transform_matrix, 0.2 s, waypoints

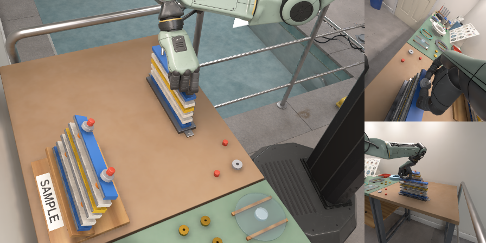R 646 2 139, 0 0 -100, -17 99 0, 10, tips 22 34 128, 25 76 130, 8 52 86, -14 48 76. Base. Camera 852 691 812, -20 -63 -75, -97 20 9
matrix: -0.985 -0.171 0.002 0.646 -0.171 0.985 -0.002 0.002 -0.001 -0.003 -1.000 0.139; gripper: 0.010; thumb: 0.022 0.034 0.128; index: 0.025 0.076 0.130; middle: 0.008 0.052 0.086; ring: -0.014 0.048 0.076
base: 0.000 0.000 0.000

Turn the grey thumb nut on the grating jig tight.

matrix: -0.985 -0.171 0.002 0.645 -0.171 0.985 -0.002 0.001 -0.001 -0.002 -1.000 0.139; gripper: 0.000; thumb: 0.024 0.054 0.120; index: 0.028 0.056 0.120; middle: 0.008 0.052 0.082; ring: -0.014 0.048 0.074
